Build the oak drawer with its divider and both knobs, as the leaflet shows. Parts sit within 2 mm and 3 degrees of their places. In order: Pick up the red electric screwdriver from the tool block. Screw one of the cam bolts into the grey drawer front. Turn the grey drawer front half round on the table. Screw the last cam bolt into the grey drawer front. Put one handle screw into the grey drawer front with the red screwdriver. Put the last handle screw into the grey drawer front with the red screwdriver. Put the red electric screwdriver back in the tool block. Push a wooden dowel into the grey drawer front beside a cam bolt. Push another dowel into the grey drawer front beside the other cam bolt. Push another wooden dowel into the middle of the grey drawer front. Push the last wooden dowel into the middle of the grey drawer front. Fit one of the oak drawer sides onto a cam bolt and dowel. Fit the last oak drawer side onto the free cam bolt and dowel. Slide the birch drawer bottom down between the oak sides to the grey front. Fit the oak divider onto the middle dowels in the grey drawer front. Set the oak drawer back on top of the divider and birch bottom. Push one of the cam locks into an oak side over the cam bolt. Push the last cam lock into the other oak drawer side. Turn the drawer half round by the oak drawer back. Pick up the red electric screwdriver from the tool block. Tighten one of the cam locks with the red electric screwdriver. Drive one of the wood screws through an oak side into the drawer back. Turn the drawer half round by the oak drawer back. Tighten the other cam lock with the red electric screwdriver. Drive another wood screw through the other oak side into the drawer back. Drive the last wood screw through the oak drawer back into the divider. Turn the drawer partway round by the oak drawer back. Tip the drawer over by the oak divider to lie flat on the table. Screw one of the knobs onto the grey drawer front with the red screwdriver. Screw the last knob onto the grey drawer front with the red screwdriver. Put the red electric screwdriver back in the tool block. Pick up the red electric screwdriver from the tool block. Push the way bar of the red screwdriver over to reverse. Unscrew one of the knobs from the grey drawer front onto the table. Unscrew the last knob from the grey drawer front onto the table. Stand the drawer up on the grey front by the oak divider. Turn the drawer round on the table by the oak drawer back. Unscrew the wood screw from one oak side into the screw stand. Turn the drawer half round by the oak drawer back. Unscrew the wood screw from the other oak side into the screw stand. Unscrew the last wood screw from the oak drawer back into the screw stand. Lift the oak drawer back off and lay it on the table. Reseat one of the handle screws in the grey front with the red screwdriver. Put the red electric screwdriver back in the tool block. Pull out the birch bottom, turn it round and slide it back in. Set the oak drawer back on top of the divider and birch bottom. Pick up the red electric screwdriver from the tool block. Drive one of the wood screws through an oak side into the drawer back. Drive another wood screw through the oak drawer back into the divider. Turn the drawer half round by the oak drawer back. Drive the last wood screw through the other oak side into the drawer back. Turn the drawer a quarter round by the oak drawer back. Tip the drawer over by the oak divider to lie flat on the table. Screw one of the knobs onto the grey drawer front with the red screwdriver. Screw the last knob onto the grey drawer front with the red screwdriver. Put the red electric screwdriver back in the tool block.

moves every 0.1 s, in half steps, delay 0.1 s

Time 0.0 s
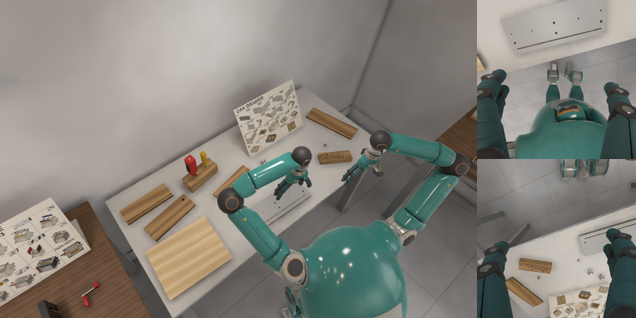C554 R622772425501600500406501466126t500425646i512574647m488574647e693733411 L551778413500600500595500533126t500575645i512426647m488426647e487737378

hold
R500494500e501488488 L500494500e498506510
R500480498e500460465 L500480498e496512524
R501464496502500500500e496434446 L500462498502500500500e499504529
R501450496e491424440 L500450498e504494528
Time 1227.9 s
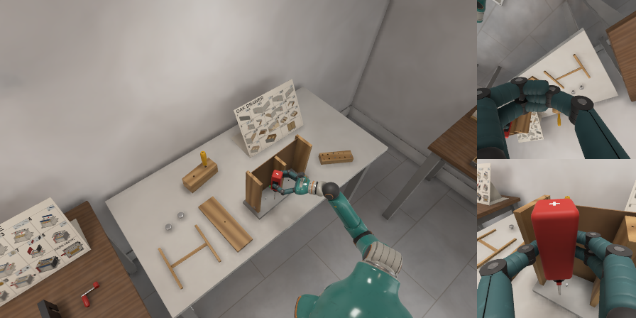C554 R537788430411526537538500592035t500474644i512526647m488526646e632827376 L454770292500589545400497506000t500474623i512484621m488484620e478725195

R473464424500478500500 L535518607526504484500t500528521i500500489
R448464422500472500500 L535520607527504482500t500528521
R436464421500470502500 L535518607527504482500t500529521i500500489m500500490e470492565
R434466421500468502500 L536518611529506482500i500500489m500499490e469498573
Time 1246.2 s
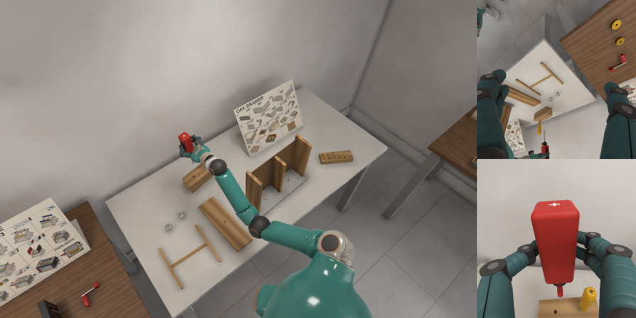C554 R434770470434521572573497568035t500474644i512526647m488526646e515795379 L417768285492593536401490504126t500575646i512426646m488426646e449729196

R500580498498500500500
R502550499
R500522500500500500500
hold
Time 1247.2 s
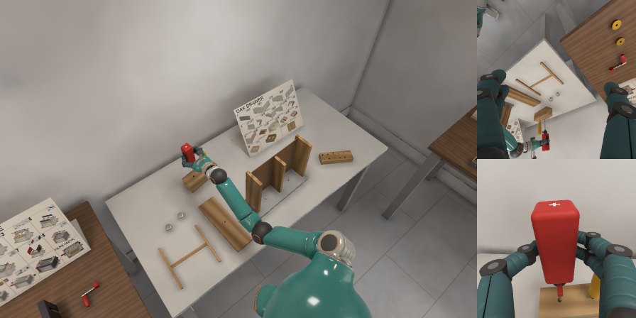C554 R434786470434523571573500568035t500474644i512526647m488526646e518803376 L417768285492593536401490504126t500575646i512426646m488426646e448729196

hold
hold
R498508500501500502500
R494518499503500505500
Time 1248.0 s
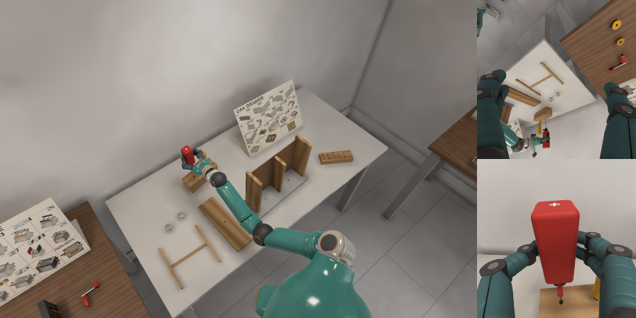C554 R433790470433519572573500568035t500474644i512526647m488526646e519805375 L417768285492593536401490504126t500575646i512426646m488426646e448729196

hold
R500504502
R500510502
R501508502
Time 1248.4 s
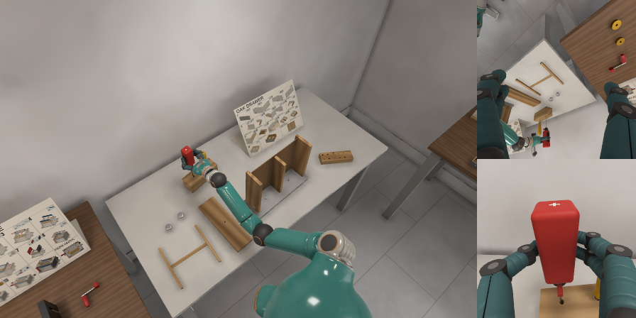C554 R432792470433519572573501568035t500474644i512526647m488526646e519805375 L417768285492593536401490504126t500575646i512426646m488426646e448729196

hold
hold
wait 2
R500502500
R500504500
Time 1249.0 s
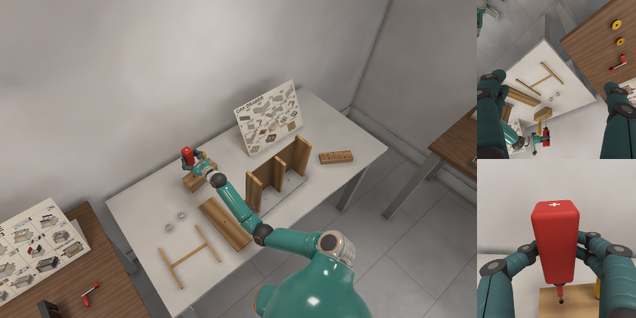C554 R433792470433519572573501568035t500474644i512526647m488526646e519806375 L417768285492593536401490504126t500575646i512426646m488426646e448729196

R500506500
R500506498
R500506498
hold
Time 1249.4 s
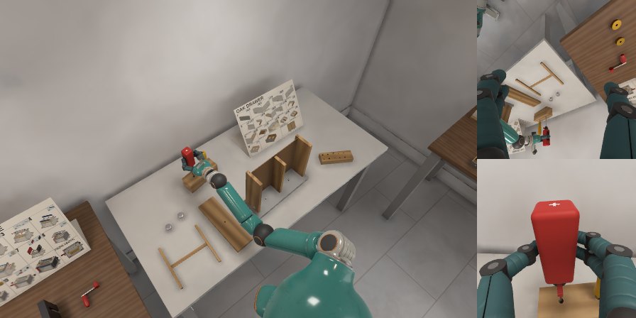C554 R433794471433519572573501568035t500474644i512526647m488526646e519806375 L417768285492593536401490504126t500575646i512426646m488426646e448729196

R500500500
hold
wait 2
R500508500
R500518498
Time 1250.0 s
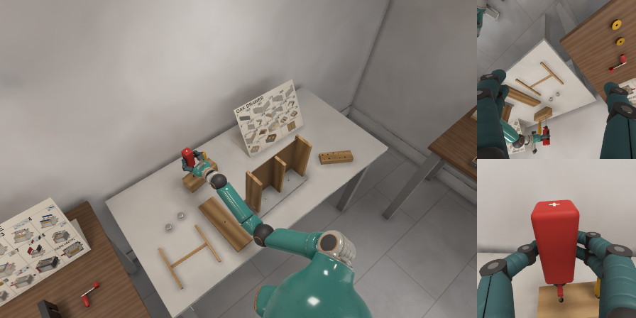C554 R433794471433519572573500568035t500474644i512526647m488526646e519806375 L417768285492593536401490504126t500575646i512426646m488426646e448729196

R500532498
R500538500
R500542500
R500542498
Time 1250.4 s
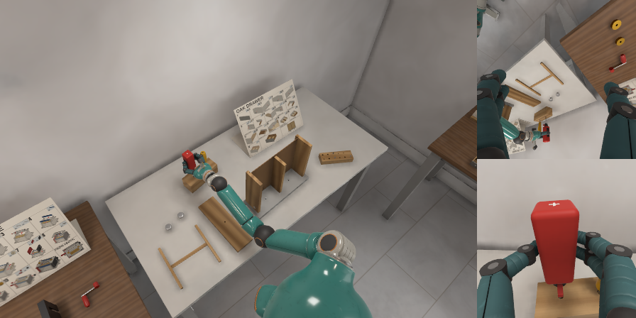C554 R433801471433519572573500568035t500474644i512526647m488526646e521808374 L417768285492593536401490504126t500575646i512426646m488426646e448729196

R500534498
R500522498
R498512500
R498508500
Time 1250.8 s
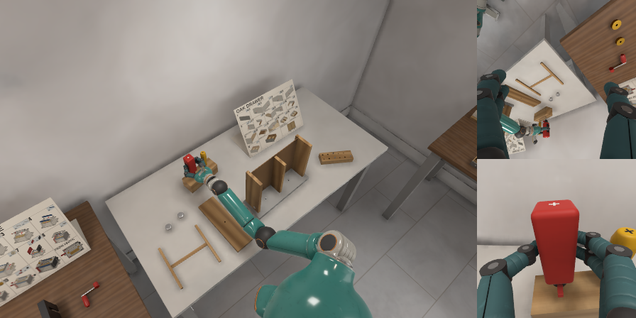C554 R433807470433519572573500568035t500474644i512526647m488526646e522810373 L417768285492593536401490504126t500575646i512426646m488426646e448729196

hold
hold
R500500500
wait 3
Rt500537481i500468486m500469488
Rt500517495i500486496m500486497
Rt500499500i500501500m500500501
Rt500498500i500502500m500502500
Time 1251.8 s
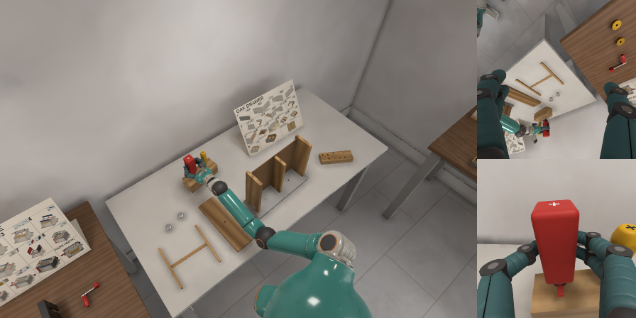C554 R433808470433519572573500568035t500474644i512527647m488527646e522810373 L417768285492593536401490504126t500575646i512426646m488426646e448729196

Rt500497500i500502500m500502500
Rt500497500i500503500m500503500
Rt500492500i500508500m500507500
Rt500493501i500507500m500507500
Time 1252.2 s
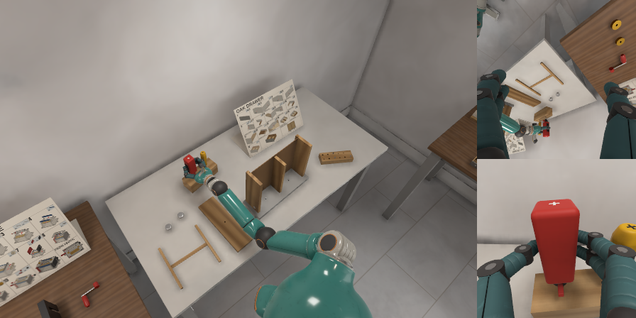C554 R433808470433519572573500568043t500470645i512530647m488530646e522810373 L417768285492593536401490504126t500575646i512426646m488426646e448729196

Ri500505500m500504500
hold
Rt500499500
Rt500499500
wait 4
R500502500
hold
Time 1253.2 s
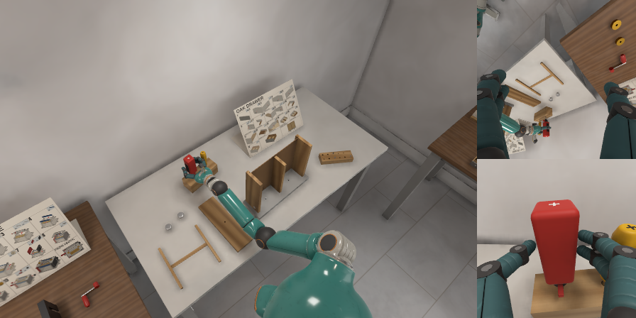C554 R433808470433519572573501568055t500463645i512536647m488535646e522810373 L417768285492593536401490504126t500575646i512426646m488426646e448729196

hold
hold
R508498492
R519496482
R535492463
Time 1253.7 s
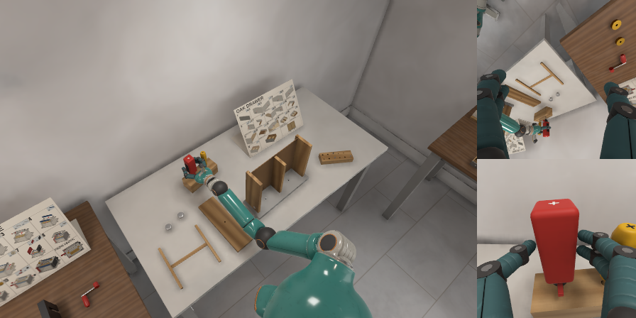C554 R433808470433519572573501568055t500463645i512536647m488535646e522811373 L417768285492593536401490504126t500575646i512426646m488426646e448729196

R547482449
R550470446
R546452451
R538430460
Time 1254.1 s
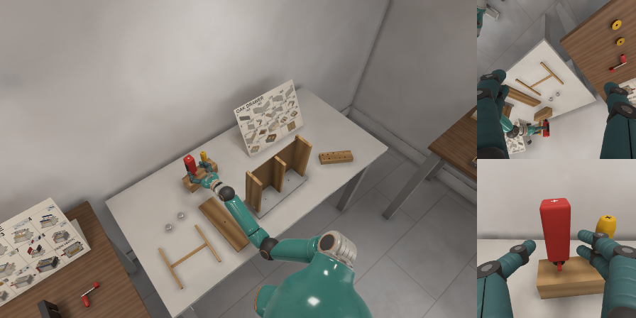C554 R442805460433519572573500568055t500463645i512536647m488535646e527819364 L417768285492593536401490504126t500575646i512426646m488426646e448729196

R535412465
R530406468e488490499
R530406468
R536406469495500497500
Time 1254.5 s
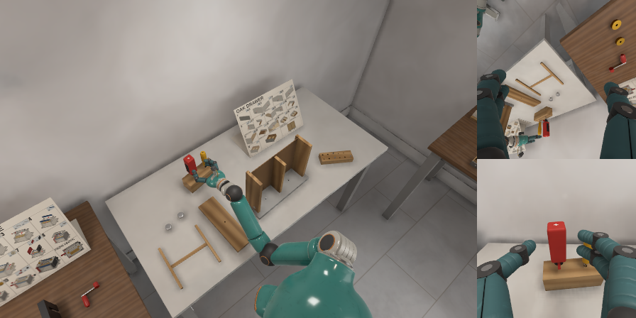C554 R450787452433519572573500568055t500463645i512536647m488535646e525819360 L417768285492593536401490504126t500575646i512426646m488426646e448729196

R540404468490500491500
R549410466485500486500
R556416464480500481500
R560418465475500476500
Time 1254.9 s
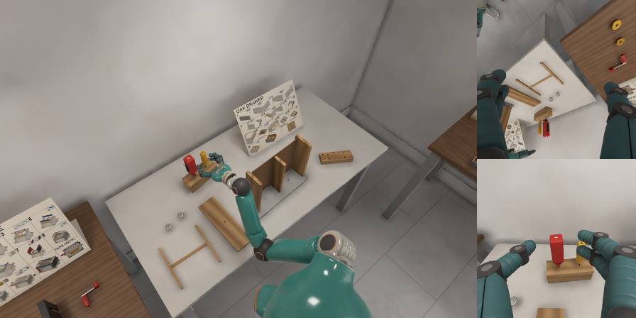C554 R457770445434525571573501568055t500463645i512536647m488535646e518812363 L417768285492593536401490504126t500575646i512426646m488426646e448729196

R562418463473500475500
R555428466474500478500
R545442474480500481500e465408525
R544442478482502481500e439382461
